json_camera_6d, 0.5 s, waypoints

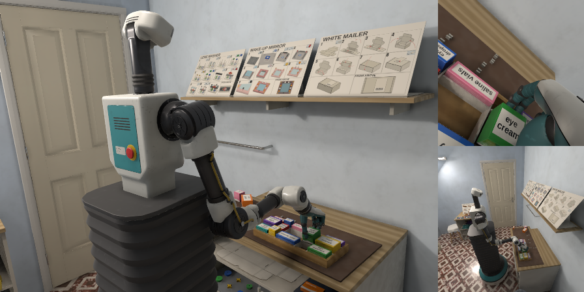R 374 346 1251, 14 97 20, 75 -24 62, 52, tips 15 12 124, 24 79 126, 6 79 125, -10 42 58, -22 41 52. Base. Camera 699, -6 -98 -21
{"arm": {"position": [0.374, 0.346, 1.251], "rotation": [-0.647, -0.066, 0.759, 0.749, -0.239, 0.618], "gripper": 0.052, "thumb": [0.015, 0.012, 0.124], "index": [0.024, 0.079, 0.126], "middle": [0.006, 0.079, 0.125], "ring": [-0.010, 0.042, 0.058], "little": [-0.022, 0.041, 0.052]}, "base": [0.000, 0.000, 0.000]}

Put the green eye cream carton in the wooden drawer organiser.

{"arm": {"position": [0.374, 0.356, 1.252], "rotation": [-0.651, -0.104, 0.752, 0.754, -0.204, 0.625], "gripper": 0.038, "thumb": [0.015, 0.019, 0.124], "index": [0.023, 0.075, 0.125], "middle": [0.006, 0.077, 0.124], "ring": [-0.011, 0.042, 0.058], "little": [-0.021, 0.041, 0.052]}, "base": [0.000, 0.000, 0.000]}
